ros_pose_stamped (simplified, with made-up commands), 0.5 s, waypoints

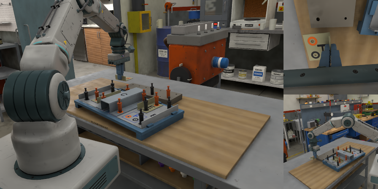R 682 184 934, -1 1 -100, -99 17 1, 2. Camera -271 -437 1254, 83 44 -35, 45 -89 -5
pose: {position: {x: 0.6819, y: 0.1839, z: 0.9339}, orientation: {x: 0.643, y: -0.766, z: -0.005, w: 0.000}}
gripper: {position: 0.0018}

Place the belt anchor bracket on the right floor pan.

pose: {position: {x: 0.6562, y: 0.1608, z: 1.0048}, orientation: {x: 0.739, y: -0.673, z: -0.004, w: -0.001}}
gripper: {position: 0.0000}
